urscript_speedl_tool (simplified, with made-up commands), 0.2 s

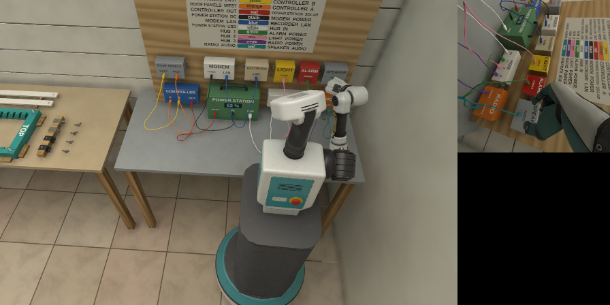R 522 999 1132, 41 59 69, -86 -1 51, 25, tips 15 19 124, 15 74 125, 7 44 74, -10 40 66, -21 39 60. Base. Camera 2168, 1 80 60, 100 -1 0

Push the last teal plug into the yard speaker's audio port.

halt
